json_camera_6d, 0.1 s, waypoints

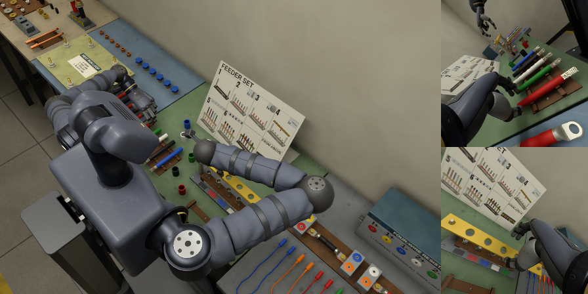R 29 71 1221, 0 62 79, 75 -52 41, 50, tips 15 14 124, 24 79 125, 7 79 125, -10 40 66, -21 39 59. L -303 -116 1556, 26 67 69, -67 -39 63, 30, tips 15 -25 124, 24 -69 125, 6 -69 125, -10 -40 66, -21 -39 60. Base. Camera 2027, 0 -60 -80
{"right": {"position": [0.029, 0.071, 1.221], "rotation": [-0.658, -0.592, 0.465, 0.753, -0.518, 0.406], "gripper": 0.050, "thumb": [0.015, 0.014, 0.124], "index": [0.024, 0.079, 0.125], "middle": [0.007, 0.079, 0.125], "ring": [-0.010, 0.040, 0.066], "little": [-0.021, 0.039, 0.059]}, "left": {"position": [-0.303, -0.116, 1.556], "rotation": [-0.698, 0.626, -0.347, -0.666, -0.391, 0.635], "gripper": 0.030, "thumb": [0.015, -0.025, 0.124], "index": [0.024, -0.069, 0.125], "middle": [0.006, -0.069, 0.125], "ring": [-0.010, -0.040, 0.066], "little": [-0.021, -0.039, 0.060]}, "base": [0.000, 0.000, 0.000]}

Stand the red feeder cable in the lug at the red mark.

{"right": {"position": [0.029, 0.071, 1.222], "rotation": [-0.658, -0.592, 0.465, 0.753, -0.518, 0.406], "gripper": 0.050, "thumb": [0.015, 0.014, 0.124], "index": [0.024, 0.080, 0.125], "middle": [0.007, 0.080, 0.125], "ring": [-0.010, 0.040, 0.066], "little": [-0.021, 0.039, 0.059]}, "left": {"position": [-0.303, -0.101, 1.575], "rotation": [-0.698, 0.626, -0.347, -0.667, -0.391, 0.634], "gripper": 0.030, "thumb": [0.014, -0.025, 0.124], "index": [0.024, -0.070, 0.125], "middle": [0.006, -0.070, 0.125], "ring": [-0.010, -0.040, 0.067], "little": [-0.020, -0.039, 0.059]}, "base": [0.000, 0.000, 0.000]}
